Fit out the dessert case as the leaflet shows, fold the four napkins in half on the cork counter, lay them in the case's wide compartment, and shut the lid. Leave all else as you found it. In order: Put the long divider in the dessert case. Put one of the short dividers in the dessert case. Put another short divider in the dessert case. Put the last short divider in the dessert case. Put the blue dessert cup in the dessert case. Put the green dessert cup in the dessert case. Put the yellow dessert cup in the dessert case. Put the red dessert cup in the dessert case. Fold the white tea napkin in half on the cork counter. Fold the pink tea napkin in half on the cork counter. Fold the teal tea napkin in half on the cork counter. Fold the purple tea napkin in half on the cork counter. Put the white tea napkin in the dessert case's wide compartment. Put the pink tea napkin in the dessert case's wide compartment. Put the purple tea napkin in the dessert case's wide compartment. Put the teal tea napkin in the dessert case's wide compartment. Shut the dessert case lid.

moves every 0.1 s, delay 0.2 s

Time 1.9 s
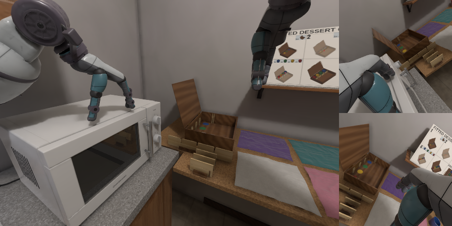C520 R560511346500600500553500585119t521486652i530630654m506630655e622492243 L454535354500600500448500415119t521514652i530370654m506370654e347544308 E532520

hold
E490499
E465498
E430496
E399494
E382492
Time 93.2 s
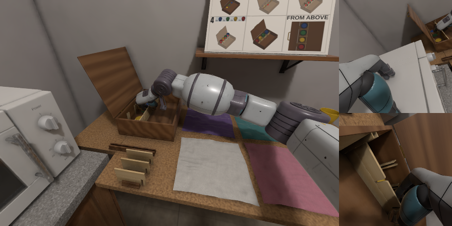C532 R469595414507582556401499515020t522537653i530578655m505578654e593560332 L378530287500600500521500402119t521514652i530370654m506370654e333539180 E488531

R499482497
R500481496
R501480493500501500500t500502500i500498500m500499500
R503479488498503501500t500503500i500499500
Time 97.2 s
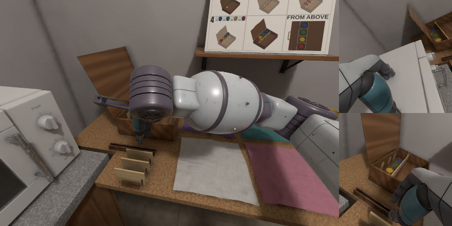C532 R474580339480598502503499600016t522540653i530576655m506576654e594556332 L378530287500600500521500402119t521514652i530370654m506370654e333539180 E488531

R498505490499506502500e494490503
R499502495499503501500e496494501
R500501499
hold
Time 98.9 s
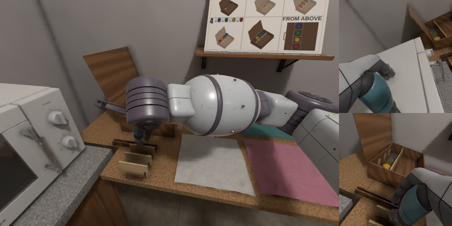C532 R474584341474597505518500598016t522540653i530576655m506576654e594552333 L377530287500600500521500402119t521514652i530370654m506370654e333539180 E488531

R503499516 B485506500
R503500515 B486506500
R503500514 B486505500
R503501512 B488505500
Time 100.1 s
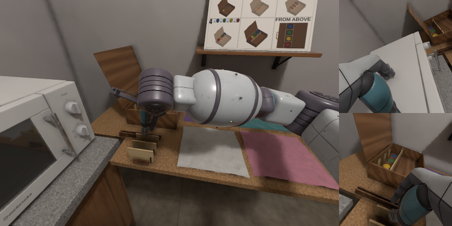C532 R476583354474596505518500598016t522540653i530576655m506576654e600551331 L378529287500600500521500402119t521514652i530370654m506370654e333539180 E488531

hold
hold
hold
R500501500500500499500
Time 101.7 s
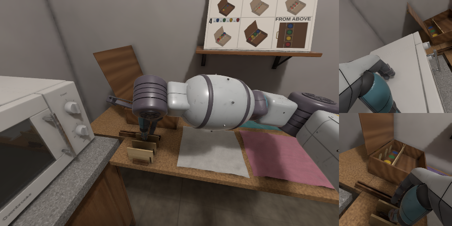C532 R476588353479598504518500598016t522540653i530576655m506576654e597553332 L378529287500600500521500402119t521514652i530370654m506370654e333539180 E488531

R500506500
R500506500
R500505500
R500505500
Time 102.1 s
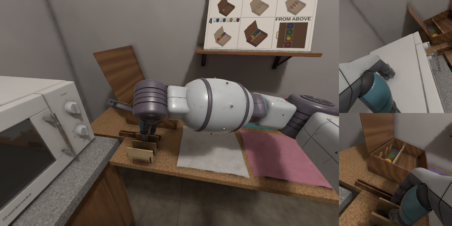C532 R476591353479598504518500598016t522540653i530576655m506576654e597554332 L378529287500600500521500402119t521514652i530370654m506370654e333539180 E488531

R500503500
hold
hold
Rt500502500i500498500m500498500
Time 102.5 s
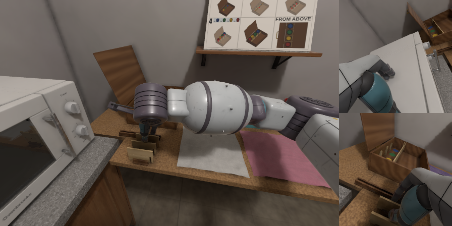C532 R476593353479598504518500598016t522540653i530576655m506576654e597555332 L378529287500600500521500402119t521514652i530370654m506370654e333539180 E488531

Rt500505500i500495500m500496500
Rm500496500
Rt500505500i500495500m500495500
Rt500504500i500495500m500495500
Rt500504500i500495500m500495500
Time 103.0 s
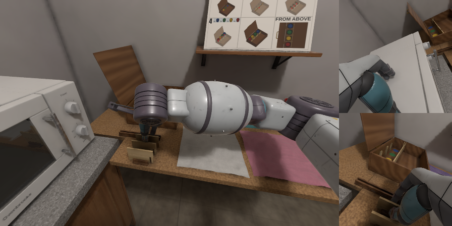C532 R476593353479598504518500598007t522544653i530571655m506573654e597555332 L378529287500600500521500402119t521514652i530370654m506370654e333539180 E488531

Rt499500500i500499500m500495500
Rt500505498i500497498m500499499
Rt501512496i500493497m501498498
Rt502518494i500490496m501497498
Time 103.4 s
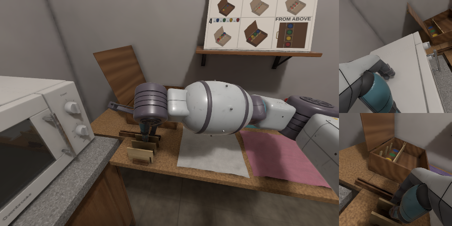C532 R476592353479598504518500598003t522546654i530568655m505569655e597555332 L378529287500600500521500402119t521514652i530370654m506370654e333539180 E488531

Rm501496498
Ri499489496m500495498
hold
hold
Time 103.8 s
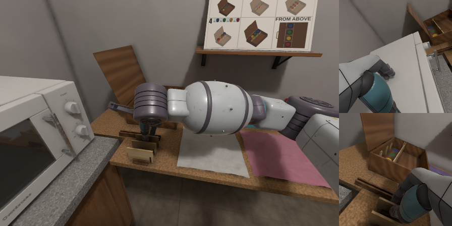C532 R476593353479598504518500598000t522548653i530568654m506569654e597555331 L378529287500600500521500402119t521514652i530370654m506370654e333539180 E488531

hold
hold
hold
hold
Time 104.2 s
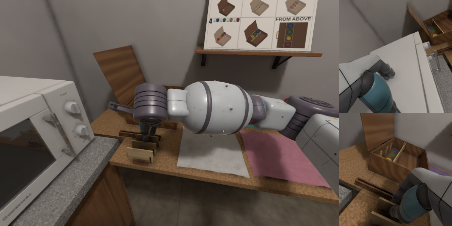C532 R476593353479598504518500598000t522548653i529568654m506569654e597555331 L378529287500600500521500402119t521514652i530370654m506370654e333539180 E488531

hold
R500498500
R500495500e498493501
R500490500
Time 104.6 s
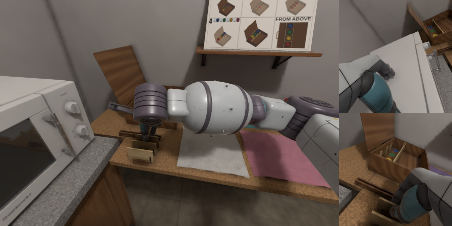C532 R476593353479598504518500598000t522548653i529568654m506569654e597555331 L378529287500600500521500402119t521514652i530370654m506370654e333539180 E488531

R500485500
R500481501
R500478503
R500473506
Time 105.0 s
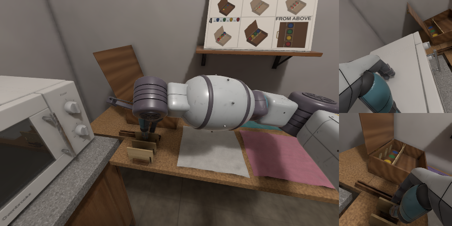C532 R476589353479598504518500598000t522548653i529568654m506569654e597552332 L378529287500600500521500402119t521514652i530370654m506370654e333538180 E488531

R501469508500500499500e496482502
R501467511e499478501
R501468514
R500473519
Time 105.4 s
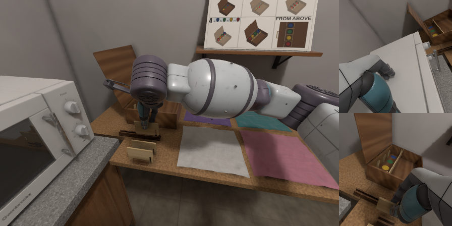C532 R476578355479598504518500598000t522548653i529568654m506569654e596547332 L378529287500600500521500402119t521514652i530370654m506370654e333538180 E488531

R499481525
R498488532
R498493536e497495501
R498494538
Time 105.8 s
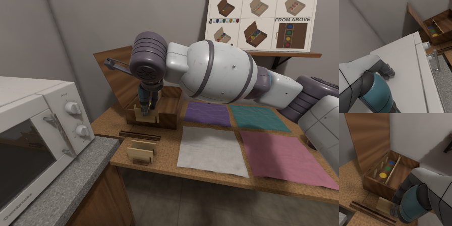C532 R476567365480598504518500598000t522548653i529568654m506569654e595542333 L378530287500600500521500402119t521514652i530370654m506370654e333539180 E488531

R498494538
R497496538
R496498538e491498503
R497500538e491498503
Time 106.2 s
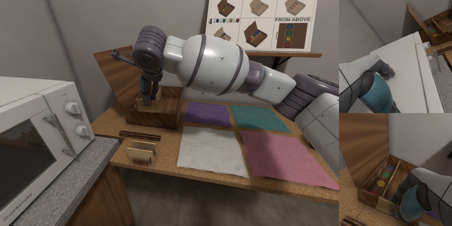C532 R475565380480598503518500598000t522548653i529568654m506569654e592540334 L378530287500600500521500402119t521514652i530370654m506370654e333539180 E488531

R497501538e491500503
R497501538e490501503
R496501538e486500504
R496501538e485500504
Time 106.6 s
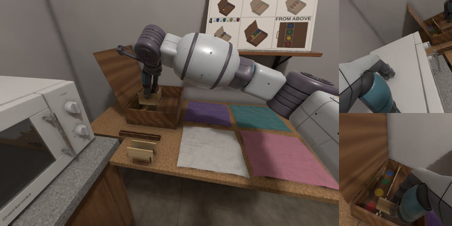C532 R473564396480598503518500598000t522548653i529568654m506569654e588539335 L378529287500600500521500402119t521514652i530370654m506370654e333538180 E488531

R496502537e484500504
R496502538501501501500e483499504
R496502538e482498504
R496503538
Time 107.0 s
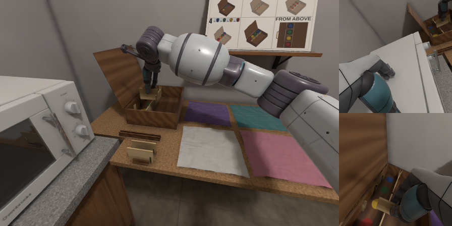C532 R472565411480598503518501598000t522548653i529568654m506569654e582539337 L378529287500600500521500402119t521514652i530370654m506370654e333538180 E488531

R497502538
R496502538
R496502537
R497502536e476496503
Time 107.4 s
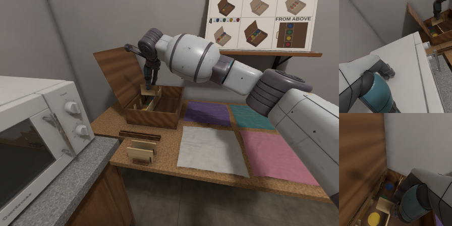C532 R470565427480598503518501598000t522548653i529568654m506569654e574539338 L378529287500600500521500402119t521514652i530370654m506370654e333538180 E488531

R498503534
R499503530
R500506527
R500506526
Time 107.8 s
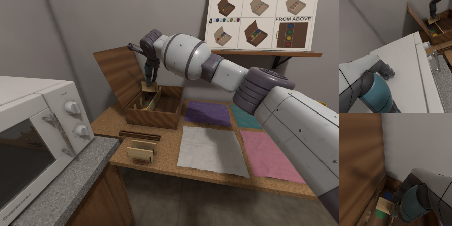C532 R469566441480598503518501598000t522548653i529568654m506569654e564538339 L378529287500600500521500402119t521514652i530370654m506370654e333538180 E488531

R501506525
R501505524
R501505522
R500504517
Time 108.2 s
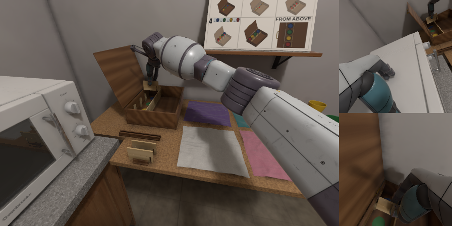C532 R469568452479598503518500598000t522548653i529568654m506569654e555538340 L378529287500600500521500402119t521514652i530370654m506370654e333538180 E488531

R500503511
R500501505
hold
hold
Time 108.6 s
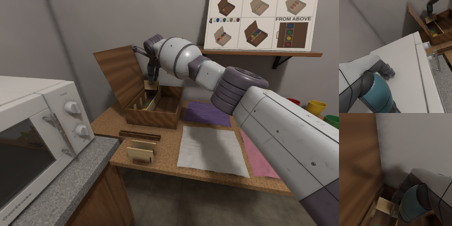C532 R470570458479598504519500598000t522548653i529568654m506569654e547537339 L378529287500600500521500402119t521514652i530370654m506370654e333538180 E488531

hold
hold
R500501501
R499502502
R499503503
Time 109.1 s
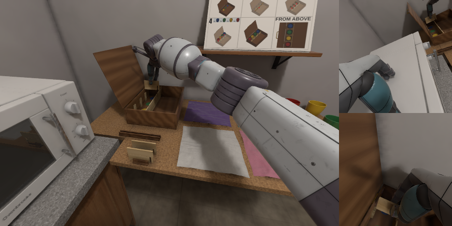C532 R469570458479598504519500598000t522548653i529568654m506569654e547538339 L378529287500600500521500402119t521514652i530370654m506370654e333539180 E488531

R498504503
R498504503500501500500
R498505503
R499505502
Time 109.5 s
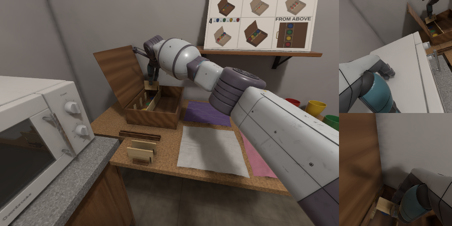C532 R469571459479598504519500598000t522548653i529568654m506569654e545538339 L378529287500600500521500402119t521514652i530370654m506370654e333539180 E488531

R499506501
R500506501
R500506501
R500505500
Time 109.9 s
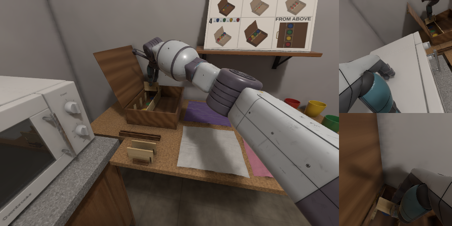C532 R469573460479598504519500598000t522548653i529568654m506569654e543539339 L378529287500600500521500402119t521514652i530370654m506370654e333539180 E488531

R500504500
R500503500
hold
hold
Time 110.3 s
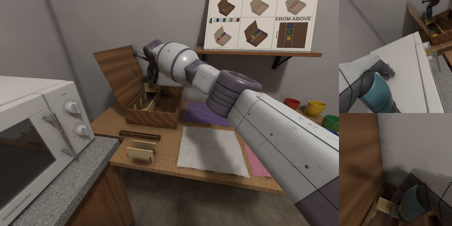C532 R469575460479598505520500598000t522548653i529568654m506569654e543540339 L378529287500600500521500402119t521514652i530370654m506370654e333539180 E488531

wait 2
R500501500e500495501
R500503500e500498501
R501504500e501501501
R501505499
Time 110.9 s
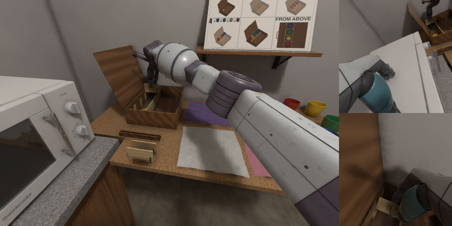C532 R468576460479598504519500598000t522548653i529568654m506569654e543539339 L378529287500600500521500402119t521514652i530370654m506370654e333539180 E488531

R501504499i500490496m500494497
R500505499
R500505500
R500506500
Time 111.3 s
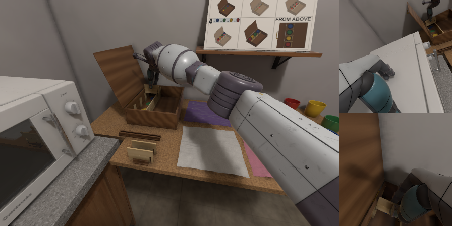C532 R469577460479598505519499598000t522548653i529568654m506569654e544540339 L378529287500600500521500402119t521514652i530370654m506370654e333539180 E488531

R500506500
R500506500
R500505500
R500505500
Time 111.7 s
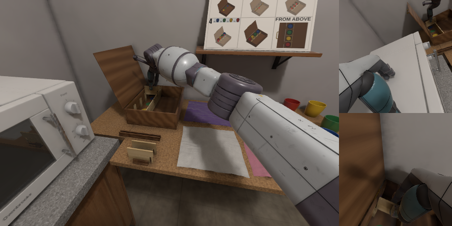C532 R469580460479598505519500598000t522548653i530568654m505569654e545542339 L378529287500600500521500402119t521514652i530370654m506370654e333539180 E488531

R500506500
R500506500
R500506500
R500506500
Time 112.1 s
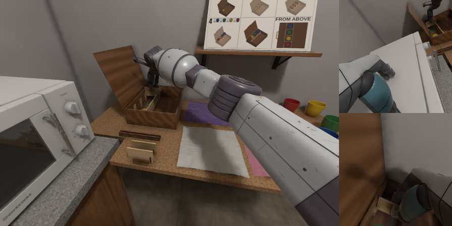C532 R469582460479598505519500598000t522548653i530568654m505569654e545543339 L378529287500600500521500402119t521514652i530370654m506370654e333539180 E488531

R500506500
R500506500
R500506500
R501506500
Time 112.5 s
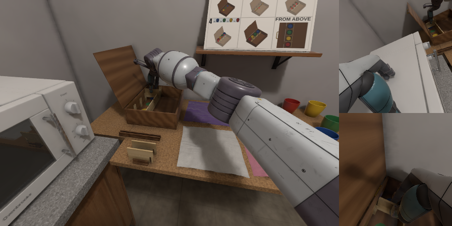C532 R469585460479598505519500598000t522548653i530568654m505569654e545544339 L378529287500600500521500402119t521514652i530370654m506370654e333539180 E488531

R501507500
R501506500
R500506500
R501506500
